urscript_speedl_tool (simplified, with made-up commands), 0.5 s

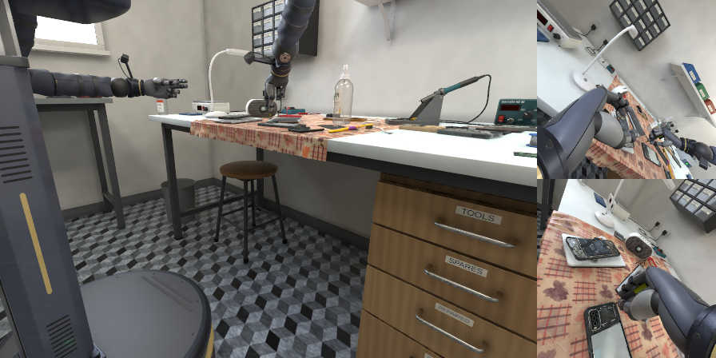R 8 41 998, -4 98 18, -17 -19 97, 1, tips 17 39 123, 24 57 126, 5 53 123, -10 43 56, -22 42 51. L -338 -49 1103, 95 0 -33, -33 0 -95, 35, tips 15 -22 124, 24 -72 125, 6 -72 125, -10 -40 66, -22 -39 59. Base. Camera 856, 0 29 96, 100 0 0

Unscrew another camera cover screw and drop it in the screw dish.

right: speedl(in_tool([-0.003, 0.001, 0.000, 0.00, 0.13, -0.74]), a=5)
right: rq_move(255)
right: set_thumb([-0.005, -0.007, 0.003])
right: set_index([0.000, 0.002, 0.001])
right: set_middle([0.000, 0.004, 0.001])
right: set_ring([0.000, 0.000, 0.000])
right: set_little([0.000, 0.000, 0.000])
left: speedl(in_tool([0.000, 0.000, 0.000, 0.00, 0.00, 0.00]), a=5)
left: rq_move(163)
left: set_thumb([0.000, 0.000, 0.000])
left: set_index([0.000, 0.000, 0.000])
left: set_middle([0.000, 0.000, 0.000])
left: set_ring([0.000, 0.000, 0.000])
left: set_little([0.000, 0.000, 0.000])
set_base([0.000, 0.000, 0.000])
